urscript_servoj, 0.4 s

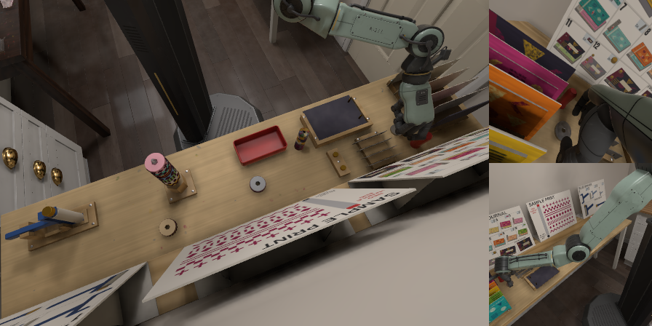R joints 6 33 54 -33 -69 66, 737 -166 29, 0 0 -100, 42 -91 0, 31, tips 22 22 131, 21 91 132, 8 52 90, -13 48 80. Torso joints 702. Base. Camera 359 -653 740, -12 34 -93, 97 22 -4
servoj([0.1056, 0.5771, 0.9359, -0.5846, -1.2091, 1.1524])
rq_move(187)
set_thumb([0.022, 0.022, 0.131])
set_index([0.021, 0.091, 0.132])
set_middle([0.008, 0.052, 0.090])
set_ring([-0.013, 0.048, 0.080])
set_torso([0.702])
set_base([0.000, 0.000, 0.0000])

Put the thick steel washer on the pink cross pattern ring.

servoj([0.1042, 0.5892, 0.8770, -0.5954, -1.1700, 1.1833])
rq_move(188)
set_base([0.000, 0.000, -0.0001])
